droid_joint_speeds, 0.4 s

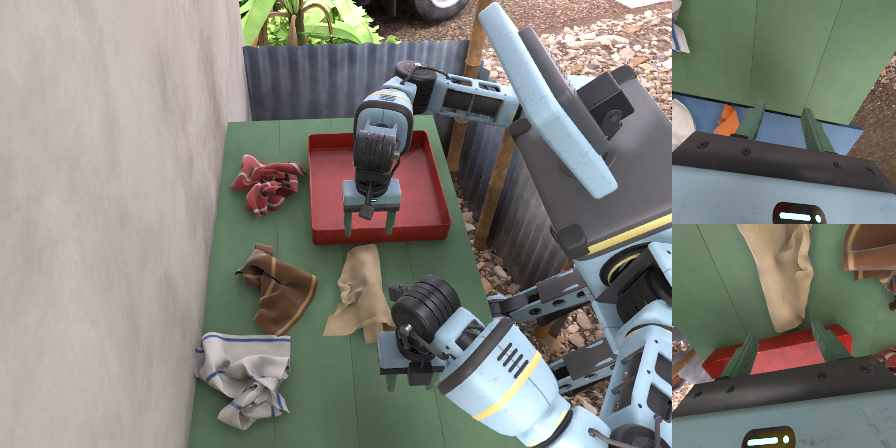R joints 132 18 -83 90 -83 99 -17, 526 -44 114, 1 1 -100, 100 0 1, 75. L joints 138 59 -84 104 102 -105 -44, 498 327 153, 0 -1 -100, -100 1 0, 50. Torso joints 288. Base. Camera 642 735 974, -4 -68 -73, -100 6 0

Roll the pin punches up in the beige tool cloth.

[-0.03, -0.18, -0.03, -0.11, -0.04, -0.04, 0.06, 0.42, 0.00, 0.00, 0.00, 0.00, 0.00, 0.00, 0.00, 0.54, 0.000, 0.000, 0.000, 0.000]
